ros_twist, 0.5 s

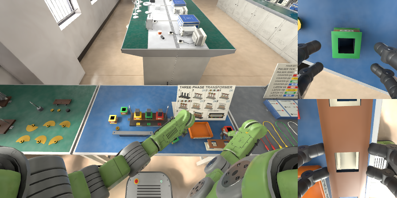R 331 -526 879, -1 1 -100, -100 1 1, 52, tips 18 -34 138, 18 34 134, -18 34 134, -18 -34 133. L 380 -189 901, 0 0 -100, 42 -91 0, 75, tips 18 45 146, 18 -45 146, -18 -45 146, -18 45 147. Base. Head 0 52. Camera 108 -3 1669, 61 0 -79, 0 -100 0

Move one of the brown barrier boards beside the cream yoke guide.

right_twist: {linear: {x: -0.005, y: -0.013, z: -0.085}, angular: {x: 0.00, y: 0.00, z: 0.00}}
right_gripper: {position: 0.037}
right_thumb: {thumb_x: 0.000, thumb_y: 0.000, thumb_z: 0.000}
right_index: {index_x: 0.000, index_y: 0.000, index_z: 0.000}
right_middle: {middle_x: 0.000, middle_y: 0.000, middle_z: 0.000}
right_ring: {ring_x: 0.000, ring_y: 0.000, ring_z: 0.000}
left_twist: {linear: {x: 0.000, y: 0.000, z: 0.000}, angular: {x: 0.00, y: 0.00, z: 0.00}}
left_gripper: {position: 0.075}
left_thumb: {thumb_x: 0.000, thumb_y: 0.000, thumb_z: 0.000}
left_index: {index_x: 0.000, index_y: 0.000, index_z: 0.000}
left_middle: {middle_x: 0.000, middle_y: 0.000, middle_z: 0.000}
left_ring: {ring_x: 0.000, ring_y: 0.000, ring_z: 0.000}
cmd_vel: {linear: {x: 0.000, y: 0.000}, angular: {z: 0.000}}
head: {pan: 0.00, tilt: 0.00}
